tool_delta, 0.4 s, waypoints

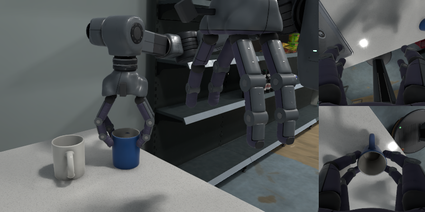R -80 270 649, 0 100 0, 100 0 1, 54, tips 23 -36 175, 22 37 175, -22 37 175, -22 -37 175. L 109 113 381, 0 100 0, -32 0 95, 151, tips 22 88 176, 22 -88 176, -22 -88 176, -22 88 176. Camera 347, 1 27 96, 100 -3 0

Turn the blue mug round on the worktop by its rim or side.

R500501499500500432485t499522494i500467490m500468490r500532490 L500500500
